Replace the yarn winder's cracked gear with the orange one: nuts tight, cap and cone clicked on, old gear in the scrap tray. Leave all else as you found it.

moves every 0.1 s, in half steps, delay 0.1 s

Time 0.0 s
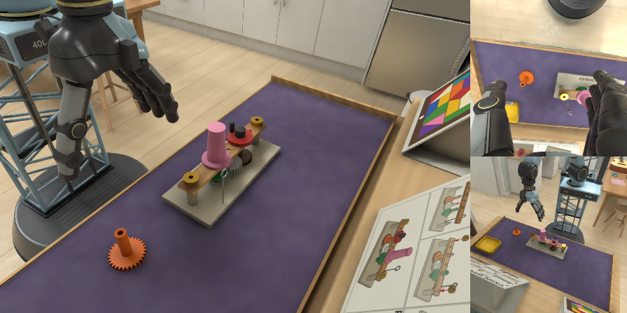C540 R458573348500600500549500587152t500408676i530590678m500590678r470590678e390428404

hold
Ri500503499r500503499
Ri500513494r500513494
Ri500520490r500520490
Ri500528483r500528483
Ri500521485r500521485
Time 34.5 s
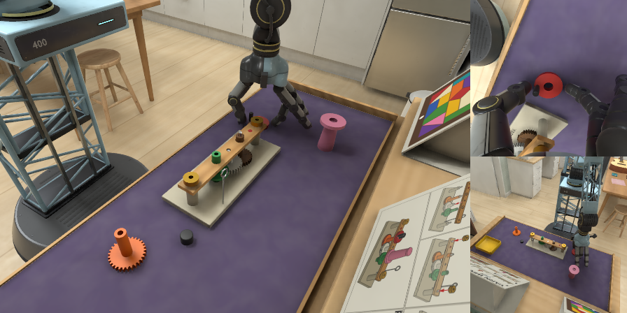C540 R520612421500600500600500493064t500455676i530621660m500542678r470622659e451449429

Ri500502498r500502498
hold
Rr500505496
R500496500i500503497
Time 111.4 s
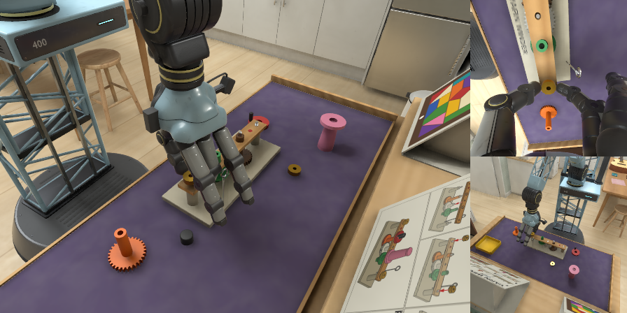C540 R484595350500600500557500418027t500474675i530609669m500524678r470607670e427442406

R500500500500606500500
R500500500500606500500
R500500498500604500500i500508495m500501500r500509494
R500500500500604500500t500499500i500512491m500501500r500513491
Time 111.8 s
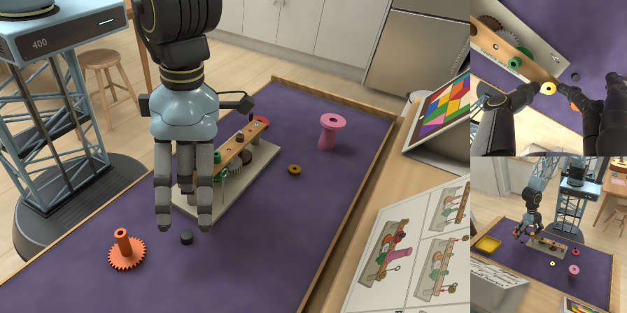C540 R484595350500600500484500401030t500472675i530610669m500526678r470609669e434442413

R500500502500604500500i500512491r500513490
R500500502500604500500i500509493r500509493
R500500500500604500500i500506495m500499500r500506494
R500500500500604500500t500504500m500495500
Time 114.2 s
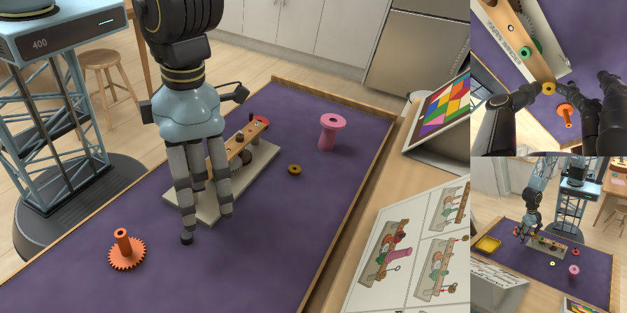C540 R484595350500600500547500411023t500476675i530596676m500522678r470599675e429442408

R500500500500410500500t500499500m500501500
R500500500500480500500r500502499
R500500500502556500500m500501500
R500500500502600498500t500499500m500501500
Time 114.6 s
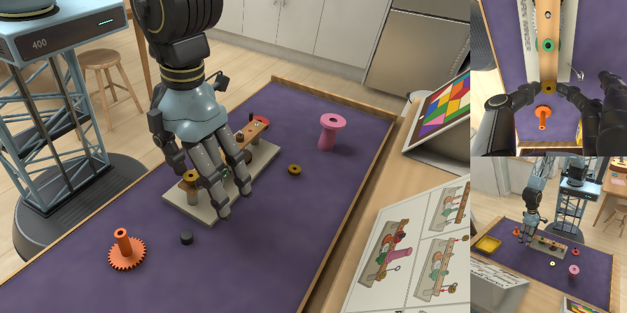C540 R484595350500600500569500428026t500474675i530598675m500524678r470601673e426442405

R500500500500608498500t500498500m500502500
R500500500500608500500
R502500502502608500500
R500500500500608500500i500508496m500501500r500507496
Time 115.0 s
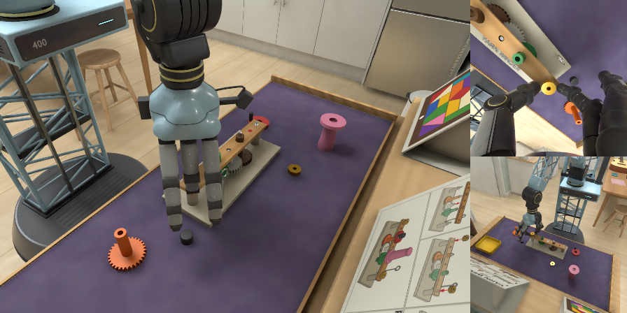C540 R484595350500600500499500400030t500473675i530598675m500526678r470601673e433442412

R498498498500606500500i500513492r500512493
R500500502500606500500t500499500i500516490m500501500r500515490e532506531
R500502500500606500500i500515489r500513491
R500502500500606500500t500502501i500515489m500496500r500512490
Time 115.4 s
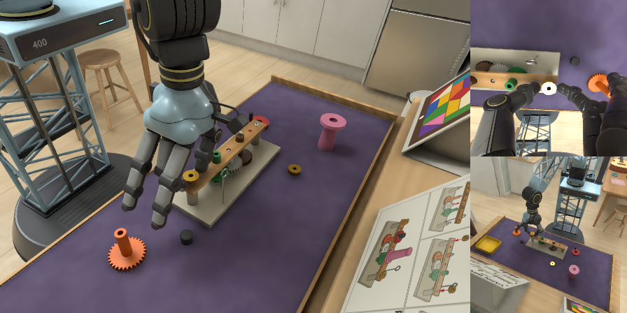C540 R484595350500600500430500429031t500472675i530614665m500527678r470616664e439443418

R500500502500606500500t500504501m500495500
R502498500500568500500
R500500500500488500500t500502499i500501499m500496498r500501499
R498500500500422500500t500504498i500495504m500490496r500495504
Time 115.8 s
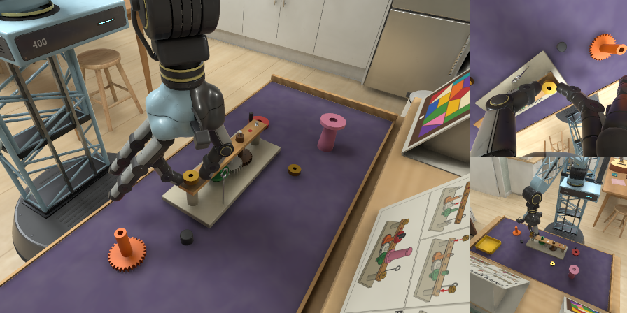C540 R484595350500600500405500469026t500475676i530624657m500525679r470624658e444445423

R500500500500394500500t500508496i500493506m500484494r500493506
R502498500498390500500t500509496i500492506m500484494r500492506
R502498500498392500500t500510497i500492506m500483495r500492506
R500496500500394500500i500492506r500492506
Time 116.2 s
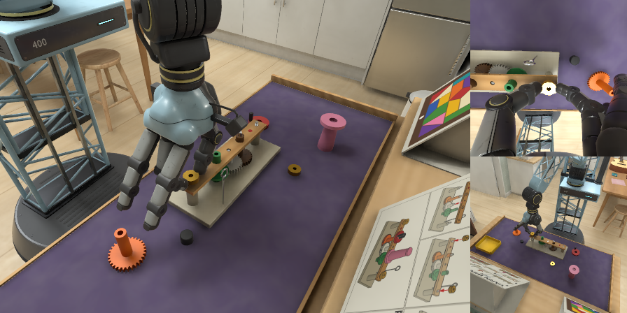C540 R484595350500600499458499409023t500476675i530615664m500522677r470615664e437443416

R500496500500394500500i500492505r500492505
R500498500500392500500i500492505r500492505
R500498500500392500500i500492505m500484494r500492505
R502498500500394500500t500508497i500494503m500487495r500494503
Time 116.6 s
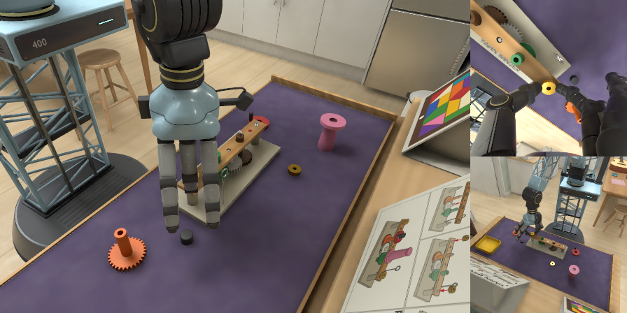C540 R484595350500600499524499403023t500476675i530607670m500522678r470607670e431442410

R500498500500394500500t500503499i500501500m500495498r500501500
R500498500500400500500t500500499i500505497m500501500r500505497
R500498500500462500500t500499500
R500498500502544500500m500501500
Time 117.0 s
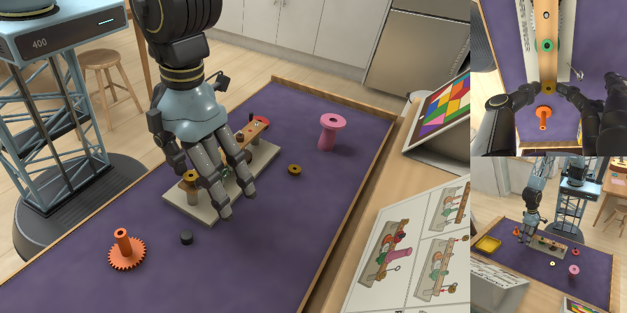C540 R484595350500600500582500442026t500474675i530607670m500523678r470607670e424441403

R500500502502596500500m500501500
R500500500502608500500t500498500m500503500
R500500500500608500500
R500500500500608500500t500498500
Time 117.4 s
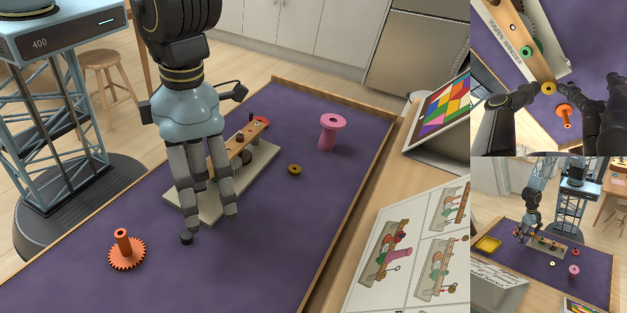C540 R484595350500600500522500402030t500473675i530609669m500526678r470608669e430442409

R500500502500608500500t500503500i500516488m500496500r500516488
R500500500500608500500t500502500i500515489m500495499r500515489
R500500500500568500500i500512490m500498500r500513490
R500500500500488500500m500498500
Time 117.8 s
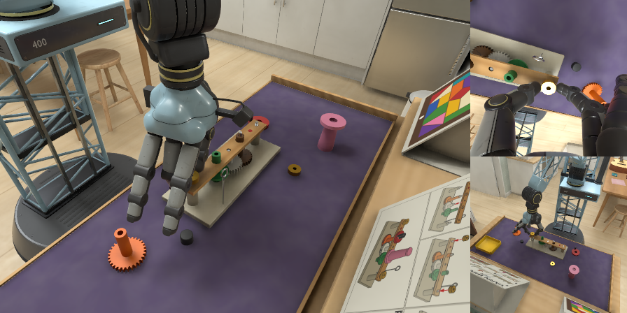C540 R484595350500600500457500410027t500474676i530622659m500524678r470622660e436443415

R500500500500420500500t500505499i500499501m500491498r500499501
R500500500498394500500t500509497i500494505m500484495r500494505
R500500500498390500500t500511497i500492506m500483494r500493506e460494460
R500498500500392500500t500512497i500492506m500483494r500492506
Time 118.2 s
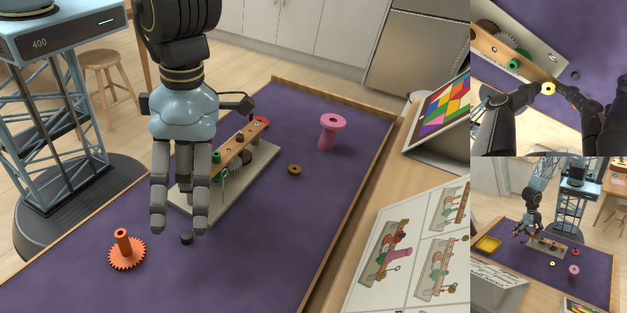C540 R484595350500600500508500400023t500475675i530620661m500522678r470621661e433442412

R500498500500392500500t500508498i500497503m500488496r500496503
R500498500500392500500t500502499i500503498m500497499r500502499
R500498500500400500500t500499500i500505496m500501500r500505496
R500500500500436500500
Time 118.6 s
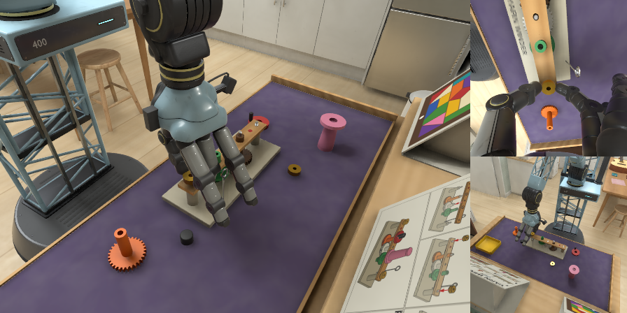C540 R484595350500600500576500434024t500475676i530617663m500523678r470618663e425441404

R500500500t500499500i500502498m500501500
Rt500499500
Rt500497500m500502500
Rt500497499
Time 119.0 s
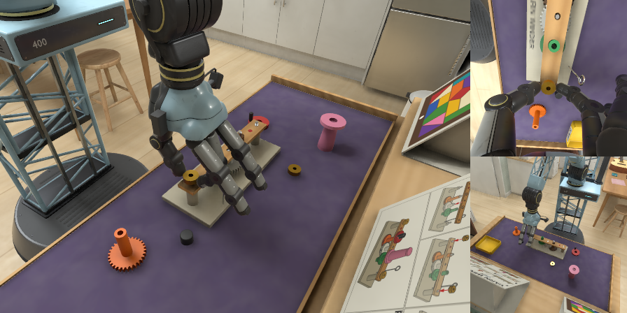C540 R484595350500600500587500450028t500473676i530620660m500524678r470620661e423442402

R500500500500508500500t500498499
R500500500500542500500i500502498m500502500r500502498
R500500500500582500500t500500501i500503498r500503497
R500500502500606500500t500500501i500504497r500504497
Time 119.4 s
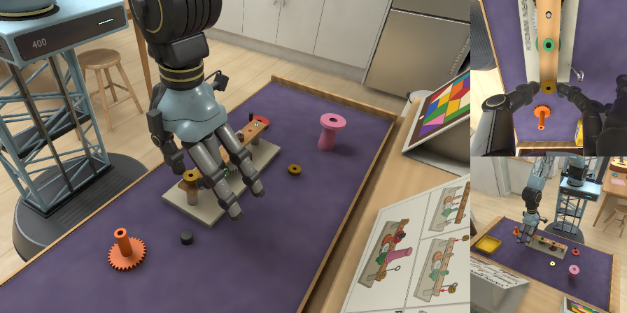C540 R484595350500600500569500427032t500471675i530622659m500527678r470621659e425441404

R500500502502610500500
R500500500502606500500
R500500500500604500500
R500500500500604500500
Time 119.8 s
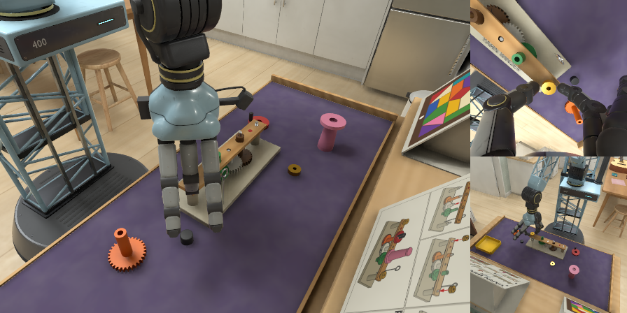C540 R484595350500600500498500400033t500471676i530624657m500527678r470625657e433442411

R500500500500604500500
R500500500500604500500
R502500502500602500500
R500500502500602500500t500503500m500497500
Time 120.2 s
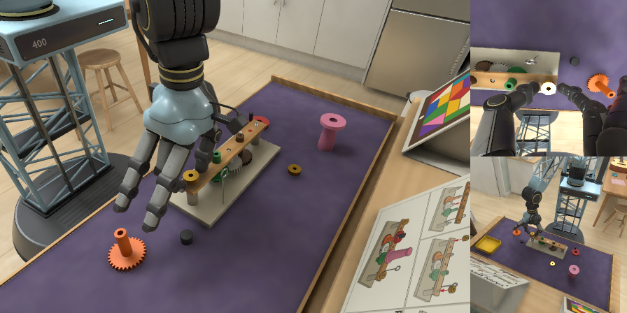C540 R484595350500600500431500428033t500471676i530624657m500527678r470624657e440443419

R500500500500602500500t500502500m500498500
R500500500500590500500t500504499i500499501m500494498r500499500
R500500500500520500500t500502500i500501499m500497500r500500499
R500500500500444502500i500501500m500496499r500501499
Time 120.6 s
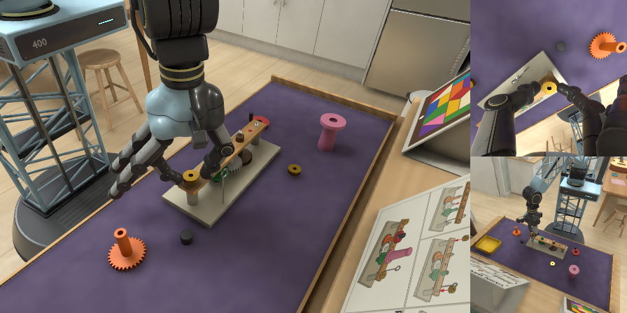C540 R484595350500600500403500477028t500474676i530624658m500525678r470622659e445445424

R500500498500402502500t500505498i500496503m500490497r500501499
R500500500498396500500t500509497i500493506m500484494r500497502
R500498500498396498500t500510496i500490509m500483494r500493505
R500498500500396500500t500510497i500493505m500483494r500493505
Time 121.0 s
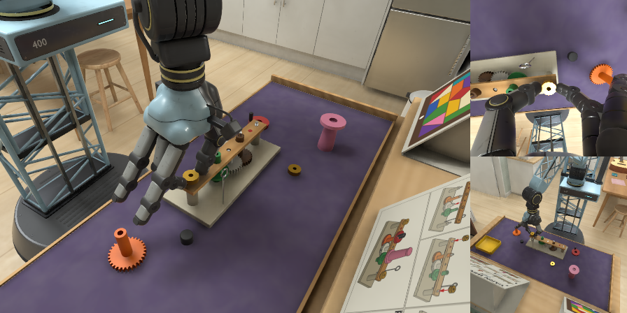C540 R484595350500600499438500422024t500476675i530617664m500523677r470616664e440444419

R500498500500396500500i500495504r500496503
R500498500500396500500i500494504r500499500
R500498500500396500500i500493504r500501499e458496461
R500500500500394500500i500495503
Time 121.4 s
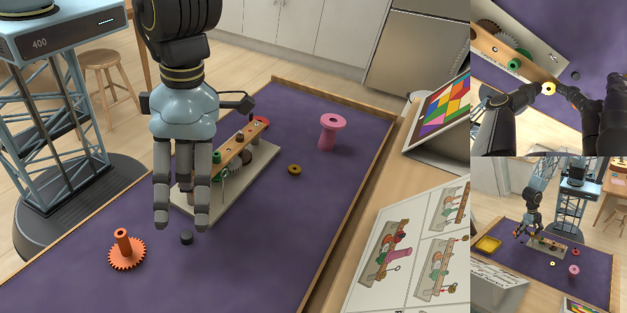C540 R484595350500600500508500400023t500476675i530609669m500522677r470606672e433442412

R500500500500392500500i500495503r500503498
R500498500500392500500i500494503
R500500500500400500500
R500498498500434500500
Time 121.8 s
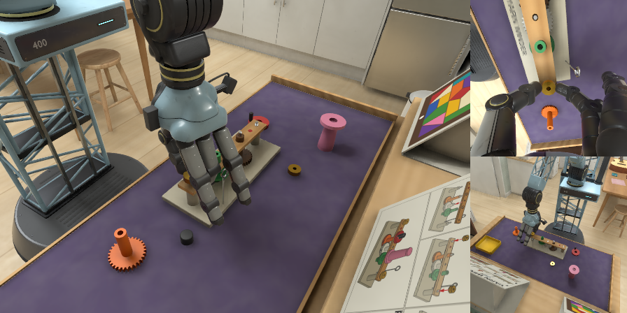C540 R484595350500600500580500440023t500476675i530601674m500522677r470604673e424442403

R500496500i500496502
R500492502
R500490500
hold
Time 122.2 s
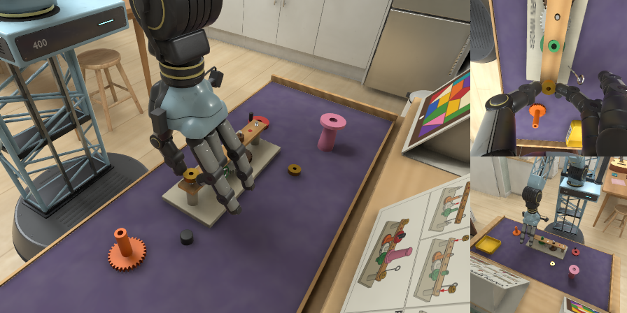C540 R484593350500600500587500450023t500476675i530597676m500522677r470604673e422441402

R500496500
hold
hold
hold
R502482500
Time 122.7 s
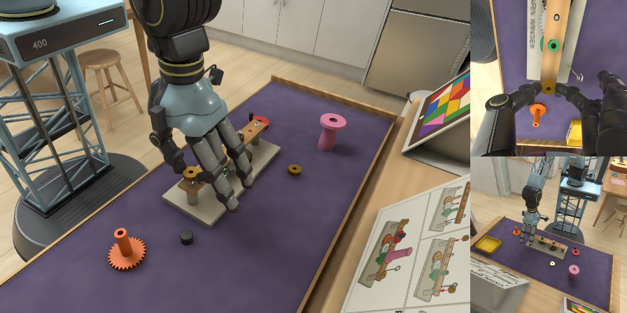C540 R484593350500600500586500450023t500476675i530597676m500522677r470604673e422441402

R506460499500502500500
R524440498500512500500
R546434498500524500500
R566450496500532500500
